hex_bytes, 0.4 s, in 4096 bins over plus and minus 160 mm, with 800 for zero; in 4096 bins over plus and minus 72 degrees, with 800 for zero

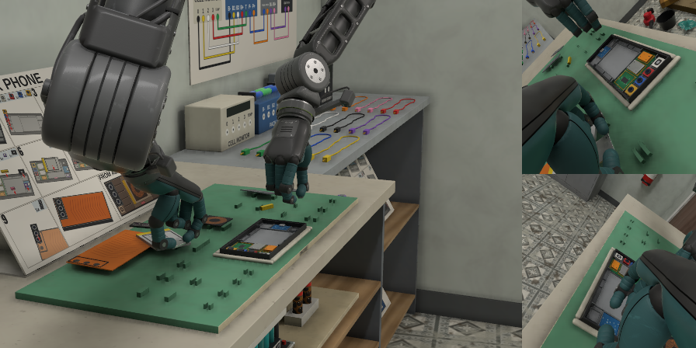R 54 365 1285, 5 100 -2, -37 0 -93, 12, tips 18 28 107, 17 66 108, 6 44 74, -10 40 66. L -125 390 1137, -6 100 4, -58 0 -81, 10, tips 18 -29 106, 18 -64 108, 6 -44 64, -10 -42 58. Base. Camera 419, 0 24 97, 100 1 0

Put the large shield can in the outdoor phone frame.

800800800800800800DFC8008008008008008008008008008008008008F765A7F682B81CB58FFF800800800800800800800800800800800800800800800
